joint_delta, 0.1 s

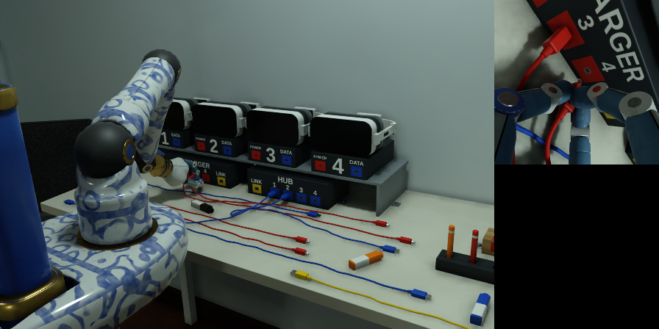R joints -21 67 25 98 46 -60 26, 620 296 33, 85 -1 -52, 26 -86 44, 2, tips 0 -12 146, 2 1 141, -9 9 146. Torso joints 575. Base. Camera -520 -771 612, 75 57 -33, 58 -81 -6

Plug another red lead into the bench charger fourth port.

R501503499490500503500498t500509496i497499498m510489493 B500500500
